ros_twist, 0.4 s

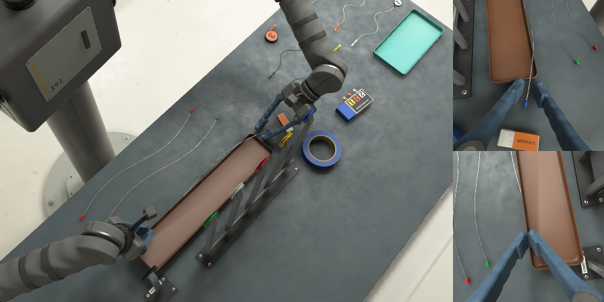R 415 -152 59, 4 39 -92, 100 -10 0, 2. L 482 284 23, -27 -64 -72, -92 39 1, 17. Camera 667 -299 1284, -17 34 -92, 80 60 8

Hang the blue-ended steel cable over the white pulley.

right_twist: {linear: {x: 0.000, y: 0.000, z: 0.000}, angular: {x: 0.00, y: 0.00, z: 0.00}}
right_gripper: {position: 0.000}
left_twist: {linear: {x: -0.001, y: 0.001, z: -0.004}, angular: {x: -0.20, y: 0.08, z: 0.00}}
left_gripper: {position: 0.017}
